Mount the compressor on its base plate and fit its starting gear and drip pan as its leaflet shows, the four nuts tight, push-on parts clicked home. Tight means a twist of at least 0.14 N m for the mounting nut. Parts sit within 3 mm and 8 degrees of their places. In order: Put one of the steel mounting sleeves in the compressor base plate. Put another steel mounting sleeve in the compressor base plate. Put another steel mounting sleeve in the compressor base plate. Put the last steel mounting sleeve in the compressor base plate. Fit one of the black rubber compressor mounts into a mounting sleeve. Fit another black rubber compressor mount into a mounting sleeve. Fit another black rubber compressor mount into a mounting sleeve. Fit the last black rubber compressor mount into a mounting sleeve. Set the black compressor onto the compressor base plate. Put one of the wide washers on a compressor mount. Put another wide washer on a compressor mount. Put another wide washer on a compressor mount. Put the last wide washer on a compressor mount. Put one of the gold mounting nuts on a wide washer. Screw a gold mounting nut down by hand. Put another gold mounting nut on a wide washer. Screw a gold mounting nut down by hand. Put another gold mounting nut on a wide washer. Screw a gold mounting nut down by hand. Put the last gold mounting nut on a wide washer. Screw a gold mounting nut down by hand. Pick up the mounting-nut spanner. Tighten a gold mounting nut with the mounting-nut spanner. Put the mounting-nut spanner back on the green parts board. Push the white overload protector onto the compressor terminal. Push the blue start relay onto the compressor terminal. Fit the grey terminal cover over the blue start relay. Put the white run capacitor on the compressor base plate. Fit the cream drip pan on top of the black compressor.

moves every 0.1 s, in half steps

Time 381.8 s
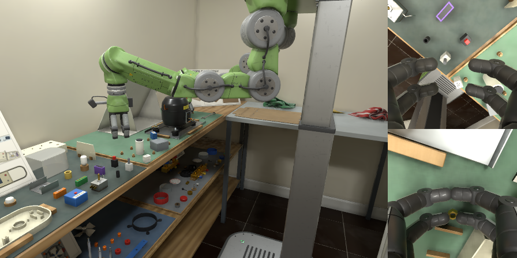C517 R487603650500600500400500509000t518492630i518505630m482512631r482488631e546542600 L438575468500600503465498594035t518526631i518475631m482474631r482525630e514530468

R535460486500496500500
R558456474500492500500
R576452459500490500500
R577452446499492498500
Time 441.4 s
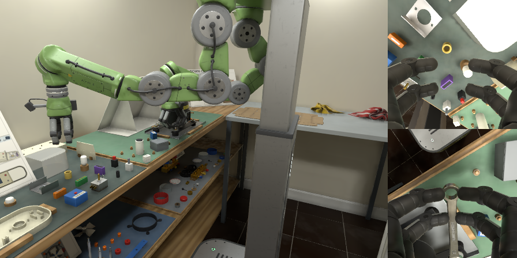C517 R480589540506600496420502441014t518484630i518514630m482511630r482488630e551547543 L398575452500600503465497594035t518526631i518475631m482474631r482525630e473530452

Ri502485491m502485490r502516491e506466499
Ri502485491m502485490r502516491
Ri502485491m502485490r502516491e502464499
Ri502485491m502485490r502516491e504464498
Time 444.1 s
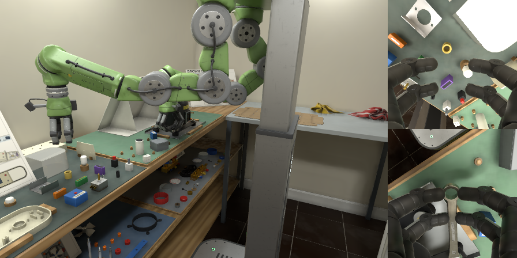C517 R476594543506600497420503440014t518485630i518514630m482511630r482488630e547548543 L398575452500600503465497594035t518526631i518475631m482474631r482525630e473530452

Ri502485491m502485490r502516491
R490500493500512500500i502485491m502485490r502516491
R475500483500526500500i502485491m502485490r502516491
R464498479500536500500i502485491m502485490r502516491
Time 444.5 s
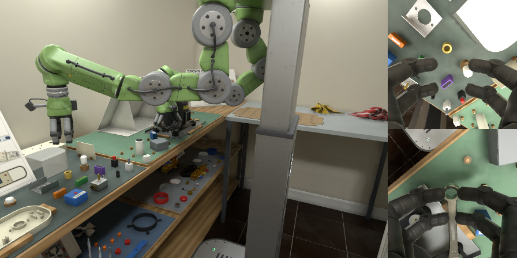C517 R472594541506600496413503451014t518484630i518514630m482511630r482488630e545549543 L398575452500600503465497594035t518526631i518475631m482474631r482525630e473530452

R462498480500538500500i502485491m502485490r502516491
R460498483498540501500i502485491m502485490r502516491
R459498486499540503500i502485491m502485490r502516491
R458498490501538502500i502485491m502485490r502516491
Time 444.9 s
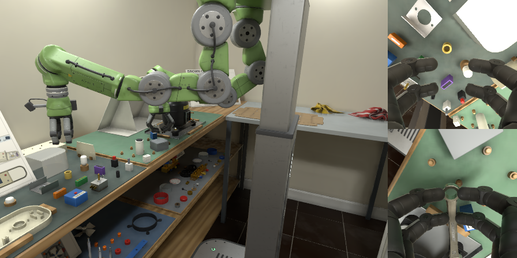C517 R464594537504600495403503478014t518484630i518514630m482511630r482488630e537551543 L398575452500600503465497594035t518526631i518475631m482474631r482525630e473530452

R457498493500538500500i502485491m502485490r502516491
R456498496498540501500i502485491m502485490r502516491
R456498500499538503500i502485491m502485490r502516491
R470498501501526502500i502485491m502485490r502516491
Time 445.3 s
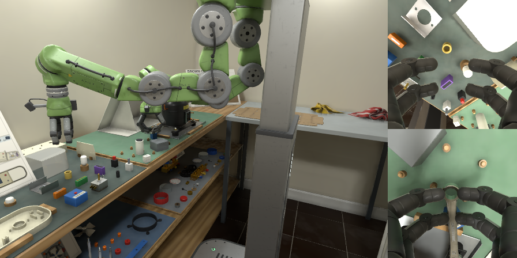C517 R454594536503600493400503505013t518484630i518514630m482511630r482488630e528552542 L398575452500600503465497594035t518526631i518475631m482474631r482525630e473530452

R487498501501512502500i502485491m502485490r502516491
Ri502485491m502485490r502516490
Ri502485491m502485490r502516490
Ri502485491m502485490r502516491
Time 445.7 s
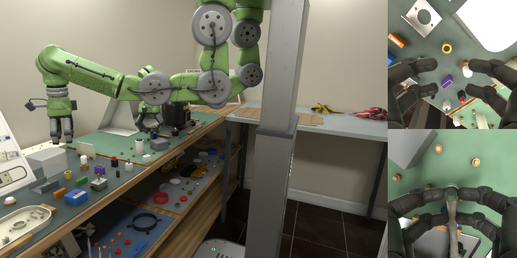C517 R453594536502600494400503508013t518484630i518514630m482511630r482488630e526552542 L398575452500600503465497594035t518526631i518475631m482474631r482525630e473530452

R495498502500506500500i502485491m502485490r502516491
R484498503500514500500i502485491m502485490r502516491
R478498505500518500500i502485491m502485490r502516491
R478498505500520500500i502485491m502485490r502516491
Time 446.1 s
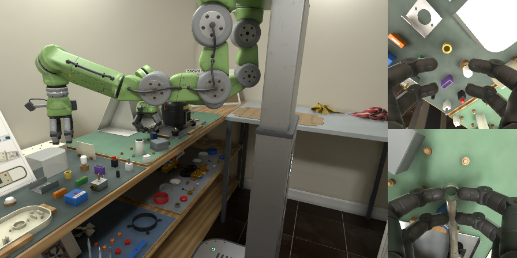C517 R450594537502600493402503518013t518484630i518514630m482511630r482488630e524552543 L398575452500600503465497594035t518526631i518475631m482474631r482525630e473530452

R485498505501516502500t500510494i502485491m502485490r502516491
R493498503i502485491m502485490r502516491
Ri502485491m502485490r502516490
Ri502485491m502485490r502516491
Ri502485491m502485490r502516491
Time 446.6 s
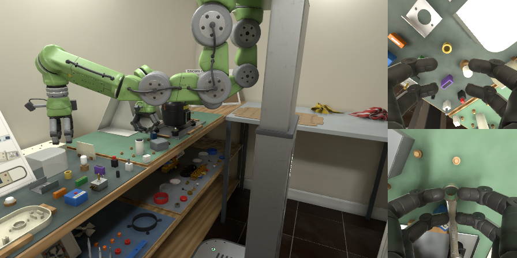C517 R448594537501600493403503524013t518484630i518514630m482511630r482488630e522552543 L398575452500600503465497594035t518526631i518475631m482474631r482525630e473530452

R508498499500494500500i502485491m502485490r502516491
R516498493500486500500i502485491m502485490r502516491
R517496484500488500500i502485491m502485490r502516491
R513494470i502485491m502485490r502516491
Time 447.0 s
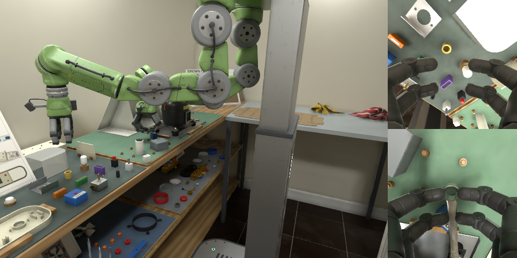C517 R450594536501600493402502518013t518485630i518514630m482511630r482488630e524552542 L398576452500600503465498594035t518526631i518475631m482474631r482525630e473530452

R508494474i502485491m502485490r502516491
Ri502485491m502485490r502516491
Ri502485491m502485490r502515491
Ri502485491m502485490r502515491
